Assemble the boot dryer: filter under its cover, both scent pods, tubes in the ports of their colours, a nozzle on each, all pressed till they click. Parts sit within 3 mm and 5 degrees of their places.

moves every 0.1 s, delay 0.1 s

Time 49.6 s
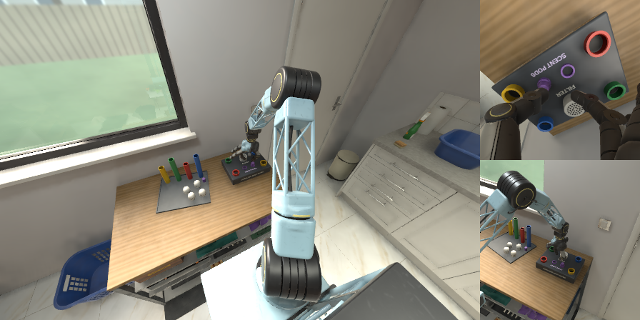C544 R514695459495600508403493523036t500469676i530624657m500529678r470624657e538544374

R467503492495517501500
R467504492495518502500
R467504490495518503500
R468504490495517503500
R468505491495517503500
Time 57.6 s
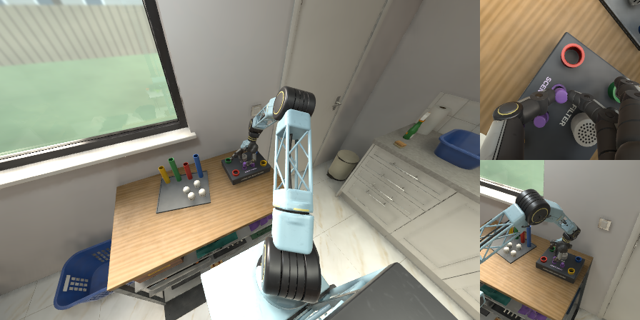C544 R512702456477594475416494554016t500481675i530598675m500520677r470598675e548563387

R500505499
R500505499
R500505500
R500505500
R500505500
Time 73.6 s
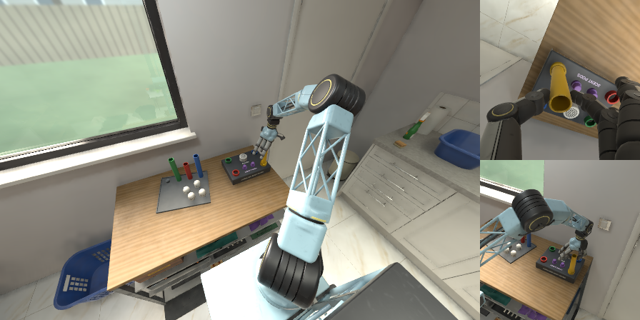C544 R547680468491600499436493423028t500473675i530599675m500525677r470600675e573551371

R500505500
R500505500
R500505500
R500505500
R500504499
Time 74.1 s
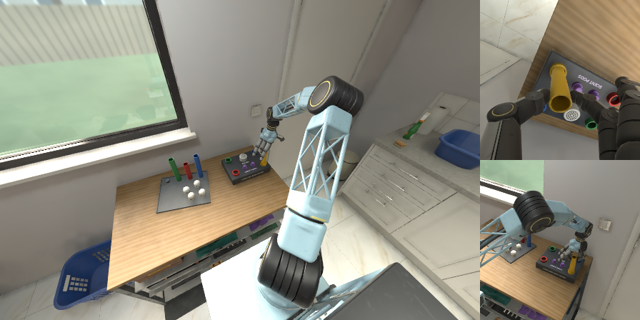C544 R547682468491600499436493423028t500473675i530599675m500525677r470600675e574552372

R500504499
hold
hold
R500507500
R500510500
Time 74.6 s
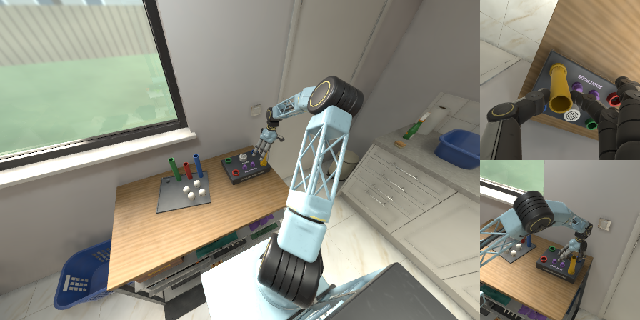C544 R547683468491600500436494423028t500474675i530599675m500525677r470600675e574552373

R500512500
R500514499
R500514499
hold
R501510499
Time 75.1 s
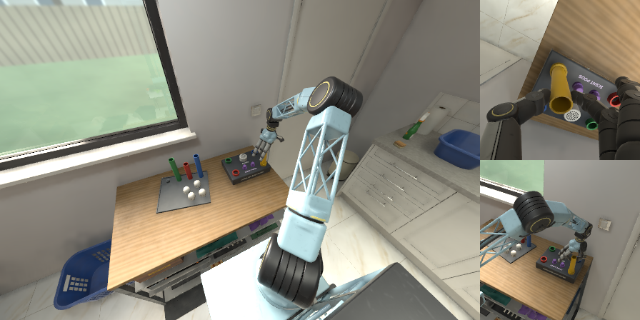C544 R547683469491600500436494423028t500474674i530599675m500525677r470600675e574552373

R501506499
R501502499
R500499499
R500498499
hold
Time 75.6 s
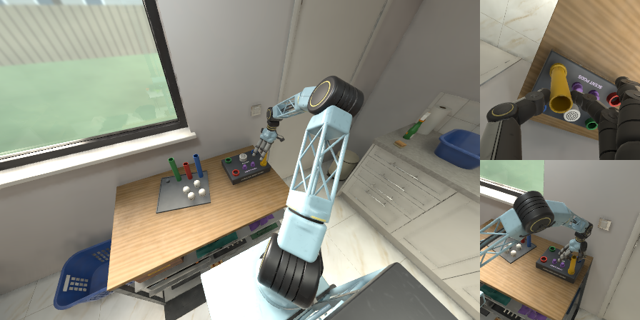C544 R547682467491600499436493423028t500474675i530599675m500525677r470600675e574552372

hold
hold
R500505500
R500511500
R500514500
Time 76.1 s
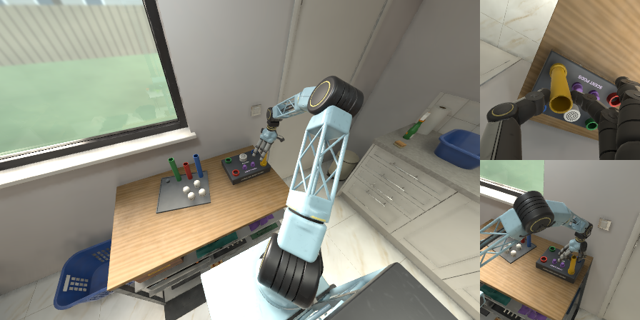C544 R547683468491600500436494423028t500474674i530599675m500525677r470600675e574552373

R500517500
R500518499
R500518499
R500511500
R500505499
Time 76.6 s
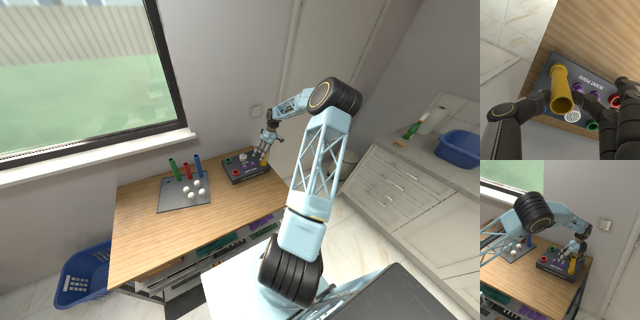C544 R547684468491600500436494423028t500475674i530599675m500526677r470600675e574553373

R500500499
R500496500
R500496500
R500496500
hold
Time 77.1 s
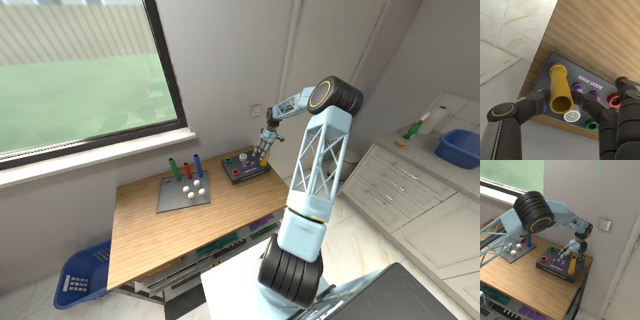C544 R547683467491600499436493423028t500474674i530599675m500526677r470600675e573552372

hold
R500497500t500517494m500473490
R501498500t500499500m500499500
Rm500501500
R500499500
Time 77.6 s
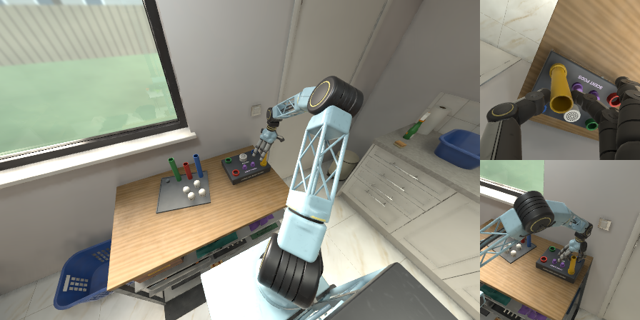C544 R548683468491600499436493423032t500473675i530599675m500528678r470600675e574552372

Rt500500499m500499499
Rt500499500m500499499
Rt500495500i500502499m500503499r500502499
R500497500t500491501i500513492m500506500r500513492
R500488500t500491501i500514491m500507500r500518488
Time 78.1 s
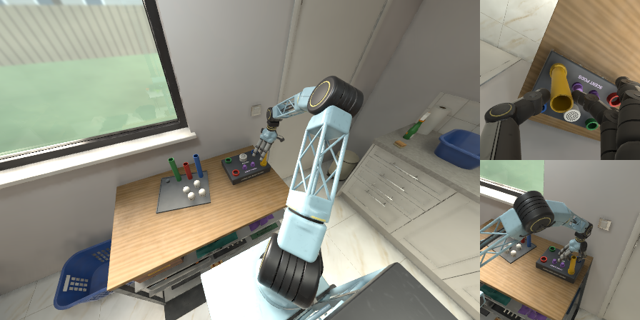C544 R547682468491600499436493423039t500469675i530603673m500531677r470603673e573552372

R499478499t500494501i500514491m500504501r500518488
R496469499i500512491r500512491
R486468499i500511491r500508493
R470473498i500508493
R455482496r500504496
